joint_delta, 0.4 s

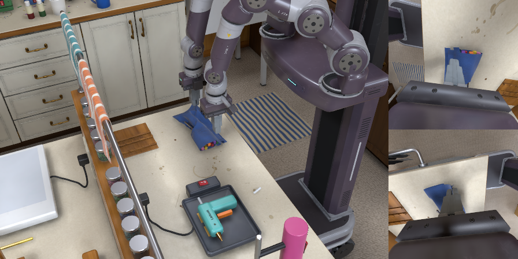R joints -5 29 34 101 -1 15 -84, 402 -159 854, 0 -1 -100, -100 -2 0, 2. L joints -28 45 9 109 -1 18 -60, 391 16 854, -1 1 -100, 100 2 -1, 0. Torso joints 726. Base. Camera 823 1033 1780, -25 -72 -64, -93 36 -4

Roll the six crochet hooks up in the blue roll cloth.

R500498492495501514499502 L503496495496500514497500 B500500500
